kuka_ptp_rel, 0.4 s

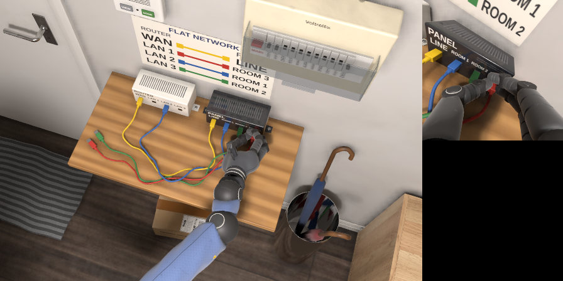R joints -5 23 46 85 -36 -22 85, 658 -886 54, 85 -30 -44, -10 -90 41, 0, tips 0 -11 176, 15 -1 173, -15 15 178. Torso joints 922. Base. Camera 35 -766 1432, 40 0 -91, 0 -100 0

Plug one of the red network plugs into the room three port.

PTP_REL {A1 -0.70, A2 -0.81, A3 0.58, A4 0.60, A5 0.41, A6 1.58, A7 -0.61}
GRIP(0.2)
SET_thumb({thumb_x 0.0, thumb_y 1.8, thumb_z -1.0})
SET_middle({middle_x 0.0, middle_y 1.5, middle_z 1.4})
